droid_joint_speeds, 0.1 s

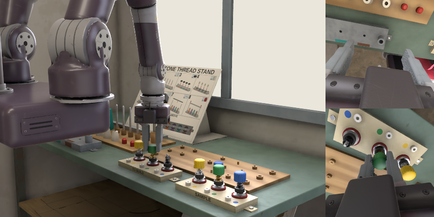R joints -27 29 36 97 1 18 167, 373 -27 70, -1 0 -100, -62 78 1, 26. L joints 20 15 27 103 0 35 -20, 396 311 190, 0 0 -100, 0 -100 0, 94. Torso joints 747. Base. Camera -360 -944 385, 63 75 -17, 76 -65 -1

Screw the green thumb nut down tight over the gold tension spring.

[0.00, 0.00, 0.00, 0.00, -0.02, 0.01, 0.04, 1.00, 0.00, 0.00, 0.00, 0.00, 0.00, 0.00, 0.00, 0.00, 0.000, 0.000, 0.000, 0.00]
